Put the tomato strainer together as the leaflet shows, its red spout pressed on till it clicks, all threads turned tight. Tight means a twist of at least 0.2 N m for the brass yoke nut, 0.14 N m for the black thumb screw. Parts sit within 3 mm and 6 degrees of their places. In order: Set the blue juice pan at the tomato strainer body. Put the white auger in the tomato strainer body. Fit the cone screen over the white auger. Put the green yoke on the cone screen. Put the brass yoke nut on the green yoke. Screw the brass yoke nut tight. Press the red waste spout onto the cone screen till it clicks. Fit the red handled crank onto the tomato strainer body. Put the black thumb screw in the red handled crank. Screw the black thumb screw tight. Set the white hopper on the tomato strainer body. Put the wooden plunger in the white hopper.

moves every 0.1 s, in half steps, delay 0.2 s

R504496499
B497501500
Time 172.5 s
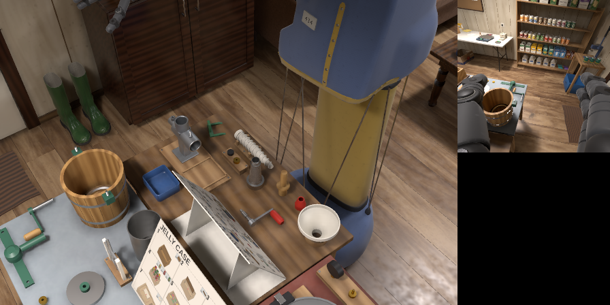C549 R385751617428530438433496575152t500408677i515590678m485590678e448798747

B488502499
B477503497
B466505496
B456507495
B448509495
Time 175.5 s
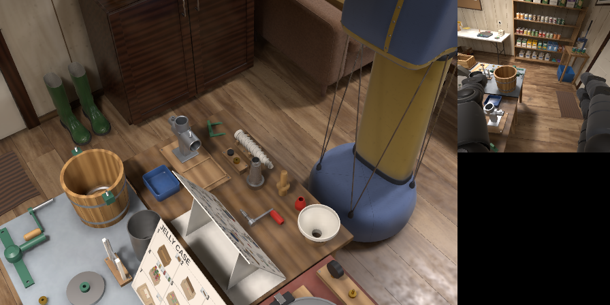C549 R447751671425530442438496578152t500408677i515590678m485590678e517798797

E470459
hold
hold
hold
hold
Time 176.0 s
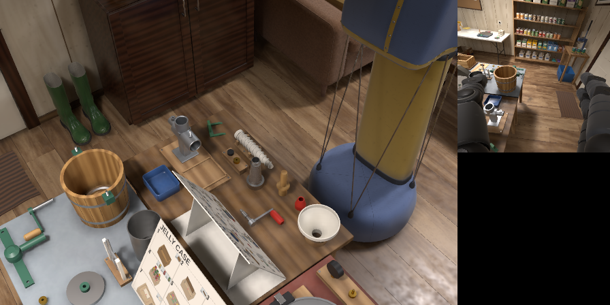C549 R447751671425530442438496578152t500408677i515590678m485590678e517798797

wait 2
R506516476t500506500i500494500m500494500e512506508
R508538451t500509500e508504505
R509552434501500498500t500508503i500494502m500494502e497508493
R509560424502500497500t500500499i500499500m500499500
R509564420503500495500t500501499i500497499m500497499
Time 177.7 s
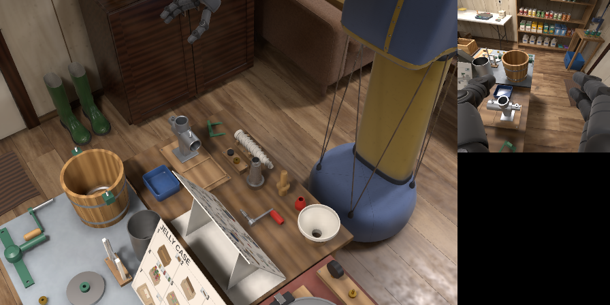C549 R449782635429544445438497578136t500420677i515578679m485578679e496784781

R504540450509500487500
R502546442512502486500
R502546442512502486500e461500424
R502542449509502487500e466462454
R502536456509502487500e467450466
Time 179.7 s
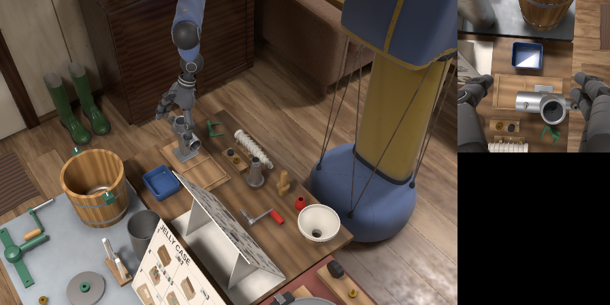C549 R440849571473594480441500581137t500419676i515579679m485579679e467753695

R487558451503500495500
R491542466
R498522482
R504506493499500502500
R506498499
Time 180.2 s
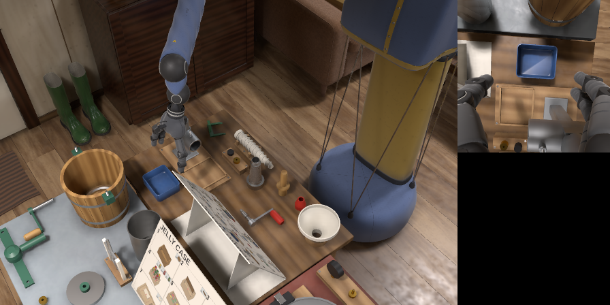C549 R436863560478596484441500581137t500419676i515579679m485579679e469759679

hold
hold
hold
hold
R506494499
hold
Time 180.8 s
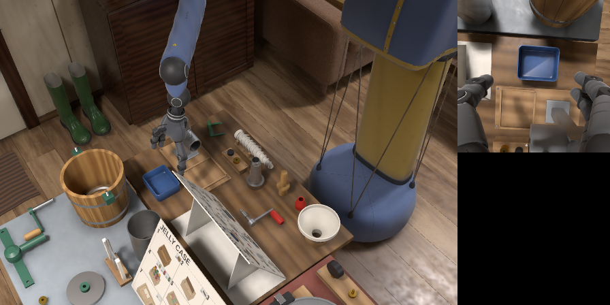C549 R436864560478596484441500581137t500419676i515579679m485579679e469759679

hold
R504496501
hold
R503500499
R494518498
R485540497
R479558496
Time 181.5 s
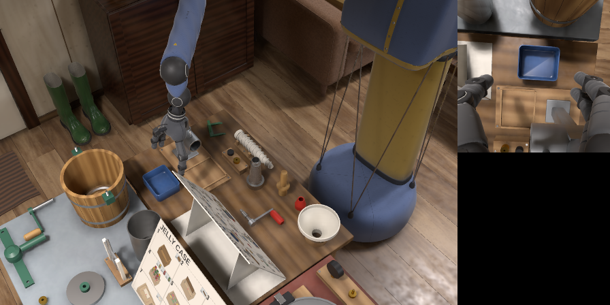C549 R436864559477596484441500581137t500419676i515579679m485579679e470760679

R476564494
R476566494
R481566492
R484562492
R488556492
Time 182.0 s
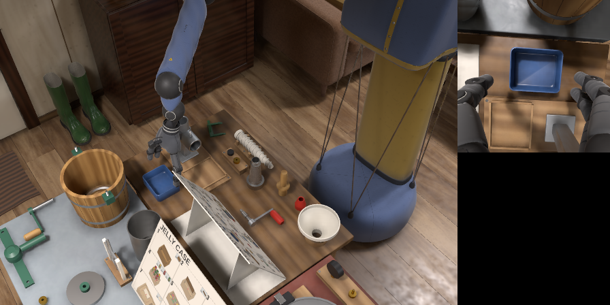C549 R430881558478596484441500581137t500419676i515579679m485579679e472768673

R493540493
R495526497
R498510499
hold
R503496499
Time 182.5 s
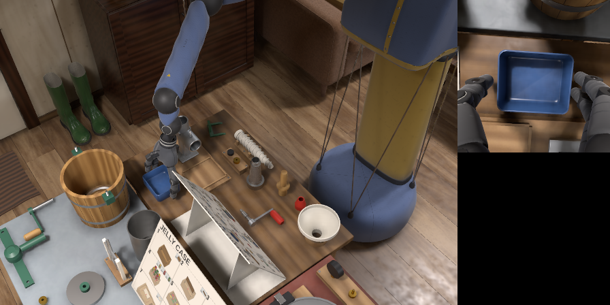C549 R426894556478596484441500581137t500419676i515579679m485579679e475774669

hold
Rt500506500i500497499m500497499
Ri500496499m500496499
Rt500505500i500496500m500496500
Rt500502500i500495500m500495500
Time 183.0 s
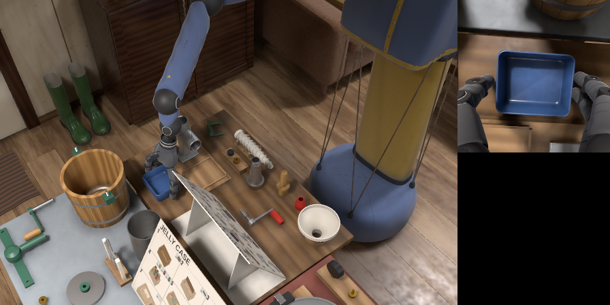C549 R426894556478596484441500581130t500424676i515576678m485576678e475774669

Rt500502500i500494500m500494500
Rt500502500i500495500m500495500
Rt500503500i500494500m500494500
Rt500503500i500494500m500494500
Rt500503500i500494500m500494500
Rt500503501i500497501m500497501
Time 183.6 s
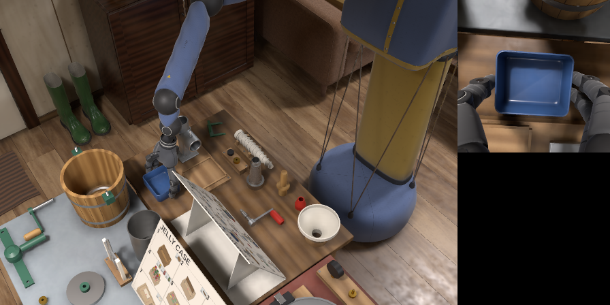C549 R426894556477596484441500581118t500428676i515568678m485568678e475774669

Rt500511502i500492501m500493501
Rt500519502i500487501m500487501
R503492499t500520501i500486501m500486501
R503474499500502500500t500521501i500483501m500483501
R504450498500504500500
R515428488500516500500
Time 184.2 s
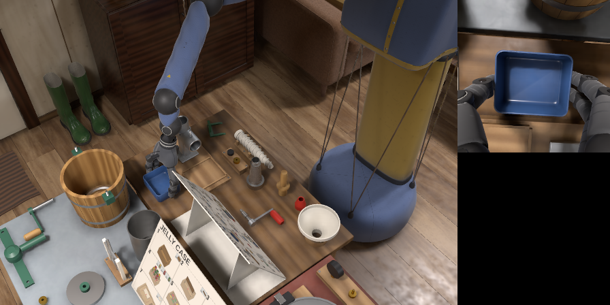C549 R426892556478596483442500581115t500430677i515567678m485566678e474773670

R525416480502528501500
R531410478502534501500
R535410480501536498500
R538412486501536498500
R540412493503538499500e504442462
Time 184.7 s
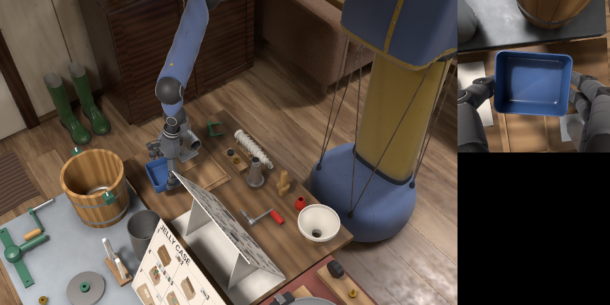C549 R432871552474596489463501593114t500429677i515566678m485566678e474765666

R547420502503538499500e501410462
R552424505503536499500e504400462
R560434511503536499500
R567442510503538499500
R572460514504538498500
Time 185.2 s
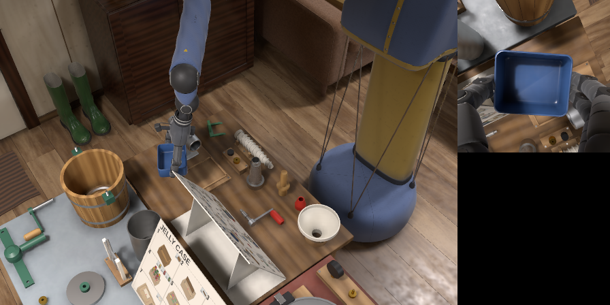C549 R444851552472596498497501600114t500429677i515566678m485566678e473745660

R575472513502538497500
R581490512501538498500
R582504510503536499500
R579526511503536499500e537392429
R571546508501538498500e543400420
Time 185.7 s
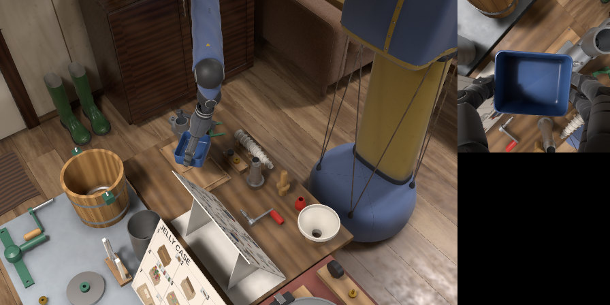C549 R464846556473596508531501595114t500429677i515566678m485566678e476736653

R556562513501540498500e538448431
R539578514501538498500e522520452
R513588516501536498500e508562474
R491594521501536498500e502580482
R472586525501536498500e496578495
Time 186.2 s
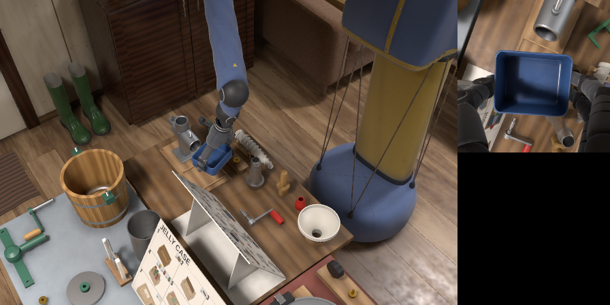C549 R476865560478596517562500579114t500429677i515566678m485566678e483729639

R462570525498532499500e493566503
R463552524499526502500
R472526517499516502500
R486512510499508502500
hold
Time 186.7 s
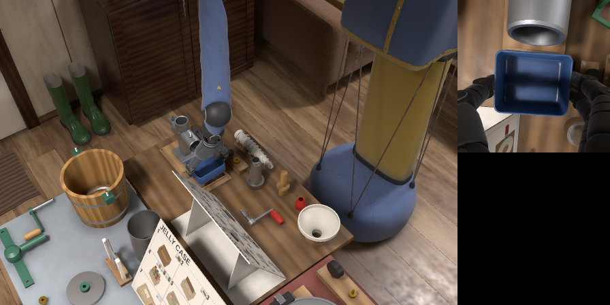C549 R467883566485596522580499559114t500429677i515566678m485566678e482743639

hold
hold
R503500502
R503506502499498502500
R503510502
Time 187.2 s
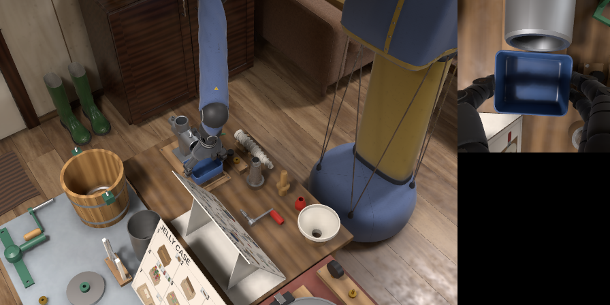C549 R466884566484596522581500559114t500429677i515566678m485566678e482744640

R503512502
R504512501
R503512499
R503510499
R503508499
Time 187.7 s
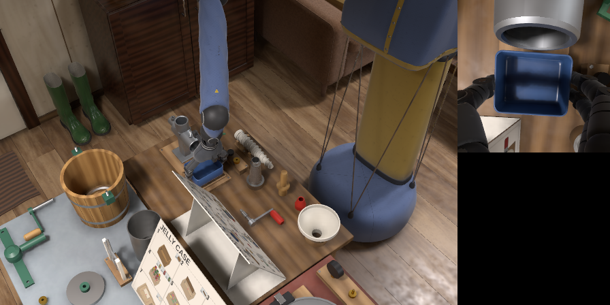C549 R466888566484596521581501559114t500429677i515566678m485566678e482746640

hold
R503498499
hold
hold
Rt500516501i500488501m500488501
Rt500505500i500496500m500496500
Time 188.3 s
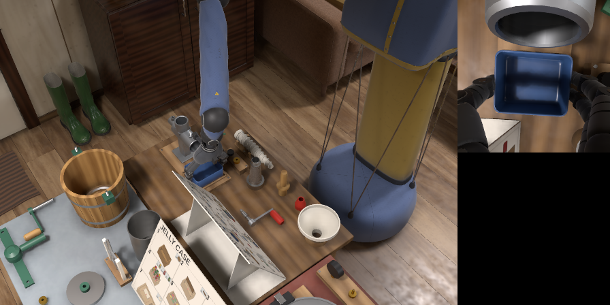C549 R466890566483596521581501559117t500428677i515567678m485567678e482748640

Rt500499500i500501500m500501500
Rt500498500i500502500m500502500
Rt500497500i500503500m500503500
Rt500497500i500504500m500504500
Rt500492500i500511500m500511500
hold
Rt500496500i500506500
hold
Rt500501500
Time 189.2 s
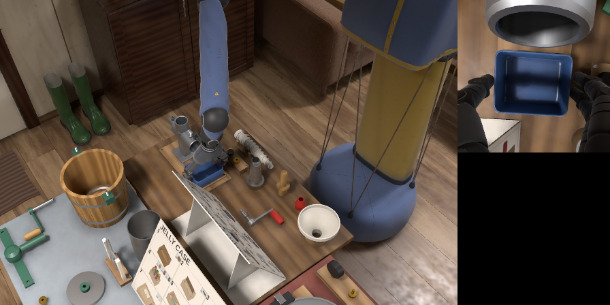C549 R466890566483596521581501559137t500419677i515578678m485578678e482748640

hold
R503494499
R503472499
R502450501
R502444501
R503454502
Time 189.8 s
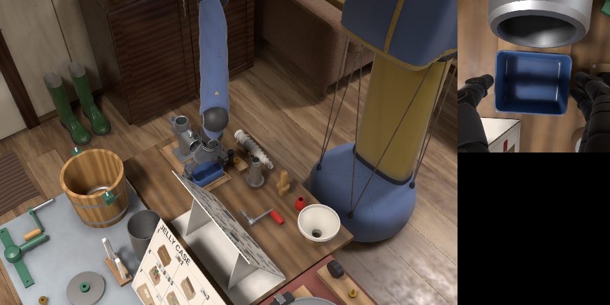C549 R466886566483596521581501559137t500419677i515579678m485579678e481744641

R503472499
hold
R504498498
hold
R508496503t500504500i500496500m500496500
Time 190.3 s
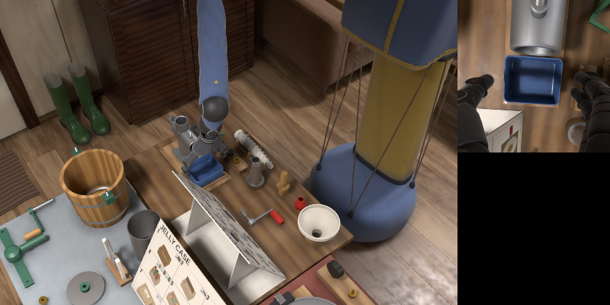C549 R466879566483596521581501559137t500419677i515579678m485579678e481741642

R532492514495500497500t500512500i500488500m500489500
R561486523490500493500m500489500
R584488533487500494500t500508500i500489500m500489500e474490557
R597492537486500493500t500505500i500488500m500489500
R601494535486500493500t500505500i500488500m500488500
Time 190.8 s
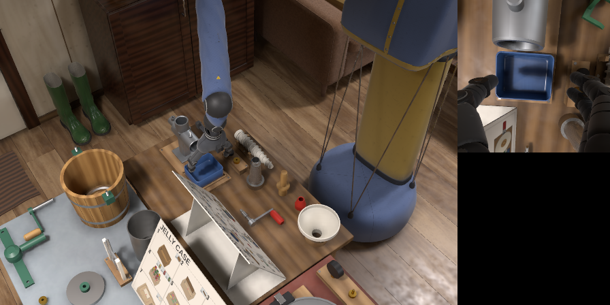C549 R475877570486598516581502559116t500430677i515568678m485569678e477738651

R604496535487500491500t500506500i500488500m500488500
R604500535487500491500t500508500i500488500m500488500e483514548
R606500536488500492500t500509500i500488500m500488500e486512543
R601496535488500492500t500509500i500488500m500488500e490516537
R592496534491500492500t500509500i500495500m500495500
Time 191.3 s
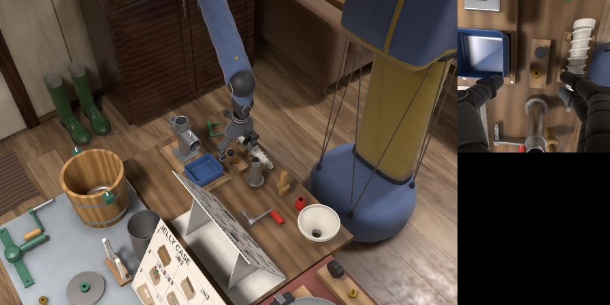C549 R502877579491600503581505559089t500439677i515550678m485551678e472740664

R573496527494500494500t500509500i500496500m500495500
R551500517498500496500t500512500
R526498508t500503500i500495500m500496500
Rt500512498i500488498m500488498
R503498502t500502500i500498500m500498500
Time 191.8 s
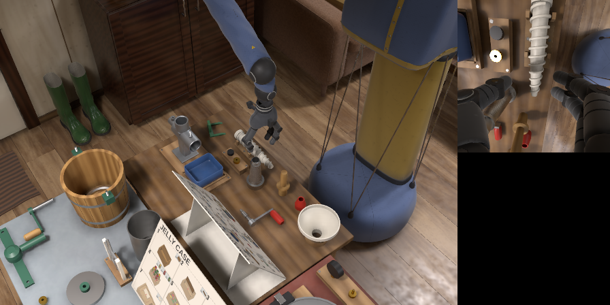C549 R521877586495600497581506559064t500455677i515541678m485541678e471743668

Rt500502500i500503500m500503500
hold
Rm500503500
R502510497
R499536494e502522494
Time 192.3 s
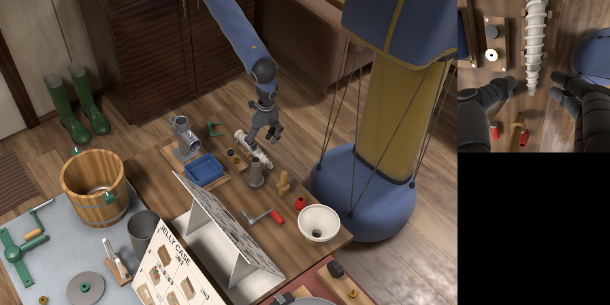C549 R521877586496600497581505559058t500458676i515539678m485540678e471743669

R499556494e504536491
R499562494498500499500e505546496
R501554496e505540496
R501540498
R503522499
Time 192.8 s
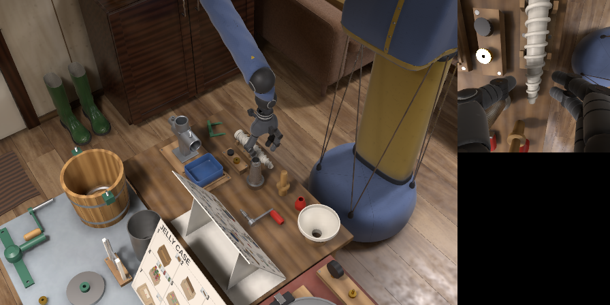C549 R521889585497600497581504558059t500458676i515540678m485540678e472752666

hold
hold
hold
Rt500505500i500495500m500495500
hold
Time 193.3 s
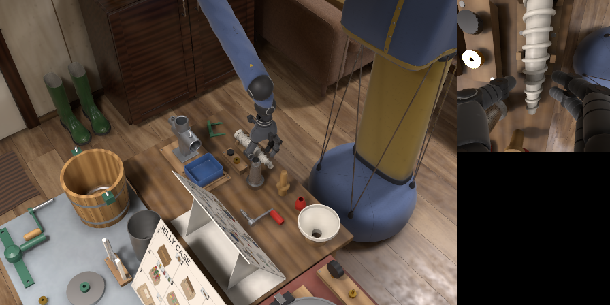C549 R521894585497600497581505558059t500458676i515540678m485540678e472754666

Rm500495500
Rt500505500i500495500m500495500
Ri500495500m500495500
Rt500505500i500495500m500495500
Rt500504500i500495500m500495500
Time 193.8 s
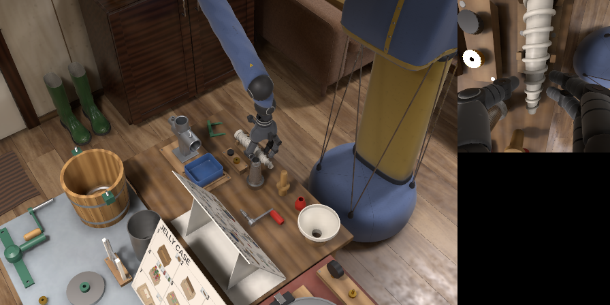C549 R521894585497600496581505558044t500466676i515532678m485532678e472754666

Rt500504500i500496500m500495500
Rt500504500i500495500m500496500
Rt500504500i500501500m500496500
Rt500499500m500496500
Rm500496500
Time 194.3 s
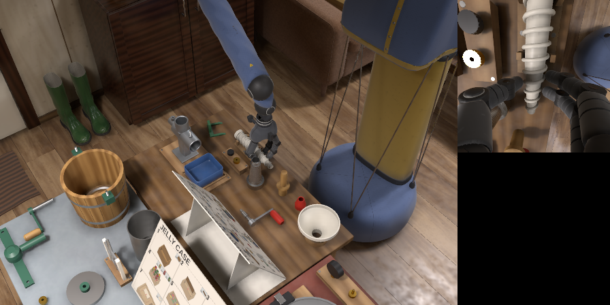C549 R521894585497600496581505558034t500471677i515529678m485526678e472754666

Rt500506498i500494499m500496499
Rt500520494i500485496m500489496
Rt500529489i500478493m500481493
R503498499t500530487i500477492m500479491
R503488499t500530487i500476491m500477491
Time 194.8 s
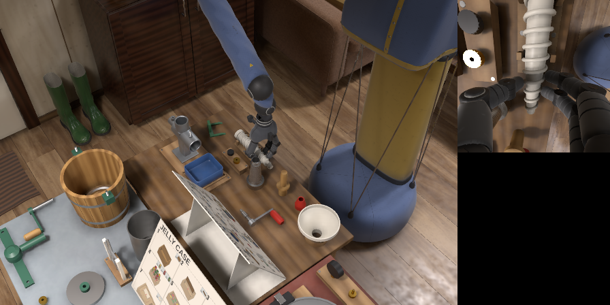C549 R521894585497600496581505558030t500473676i515527678m485524678e472754666

R503468499
R501450498
R501442498
R498430489
R488416475503500499500e499442494
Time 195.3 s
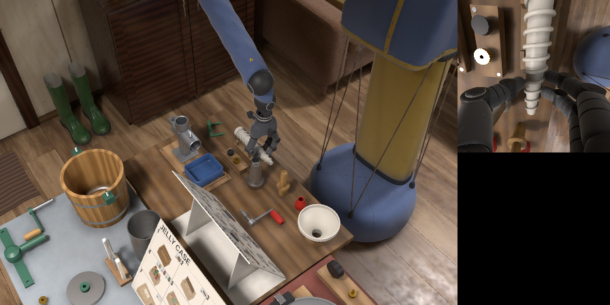C549 R520885585497600496581505558029t500474676i515527678m485523677e471749668

R479406462
R475404458503500499500
R471416450504500498500
R463436433
R454460420e516476453
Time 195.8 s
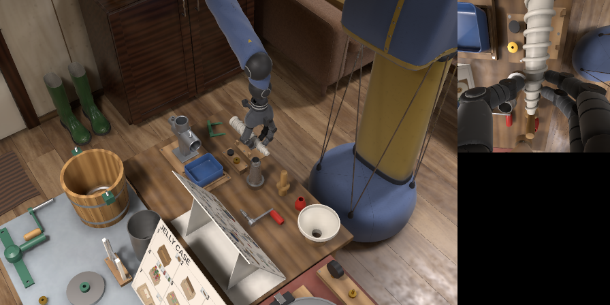C549 R514862575498600497581503558029t500474676i515527678m485523677e472734666

R444484413e519488445
R439502417501500498500e519508445
R433512423e518516450
R428522434e518522450
R426526445e517524456
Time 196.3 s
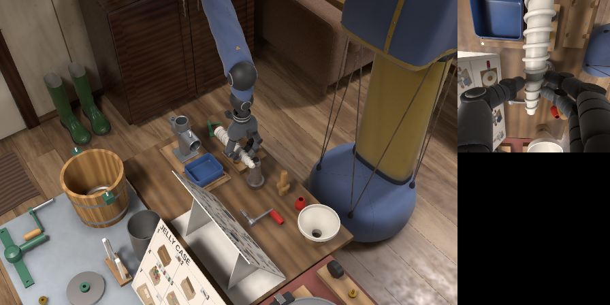C549 R498859553501600499581500559029t500474676i515527678m485523677e477732652

R436522456
R453522474
R474508485
R491502496
hold
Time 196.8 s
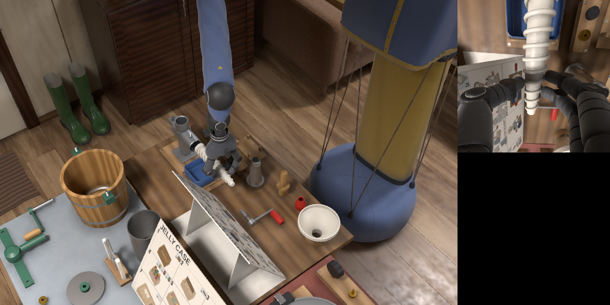C549 R483865542501600499581500559029t500474676i515527678m485523677e480736644

R503496499501500503500
hold
hold
R502498501503498502500
R501498503505498503500
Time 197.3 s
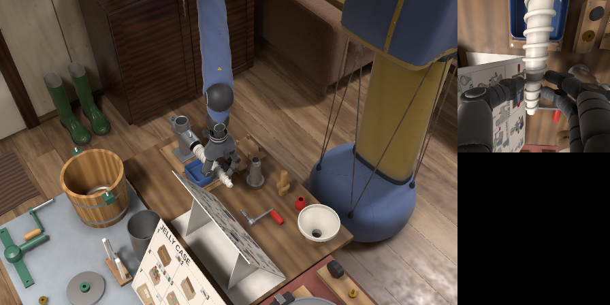C549 R483866542500600498581501559029t500474676i515527678m485523677e480736643

R501498503505498503500
R498498506504498505500
R496498509
R495496511503500502500
R495496511
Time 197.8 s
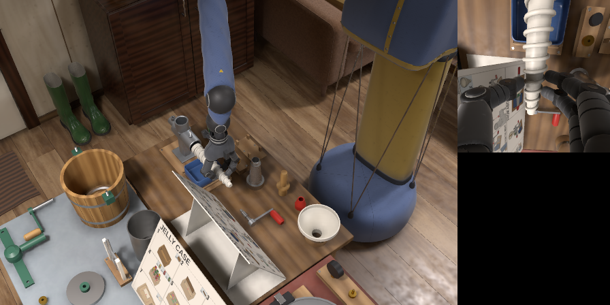C549 R482866543497600501580502560029t500474676i515527678m485523677e481736642

R496496509
hold
R502496504
hold
hold
